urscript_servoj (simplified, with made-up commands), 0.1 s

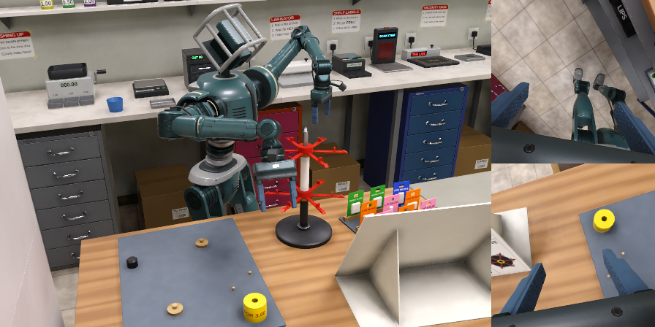R joints 127 63 -124 84 -101 78 -115, 543 -510 263, 33 -37 -87, -72 -69 1, 75. L joints -20 126 31 129 -59 74 -129, 328 257 245, 0 0 -100, 0 -100 0, 110. Torso joints 489. Base. Camera 1074 -1483 907, -49 76 -42, 85 53 -3
right: servoj([2.2137, 1.1050, -2.1665, 1.4678, -1.7685, 1.3696, -2.0095])
right: rq_move(81)
left: servoj([-0.3443, 2.2041, 0.5466, 2.2550, -1.0263, 1.2968, -2.2521])
left: rq_move(0)
set_torso([0.489])
set_base([0.000, 0.000, 0.0000])

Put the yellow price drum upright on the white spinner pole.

right: servoj([2.1119, 1.1660, -2.1337, 1.4160, -1.8314, 1.2640, -2.0930])
left: servoj([-0.3440, 2.2042, 0.5467, 2.2545, -1.0257, 1.2978, -2.2527])
set_base([0.000, 0.000, -0.0002])
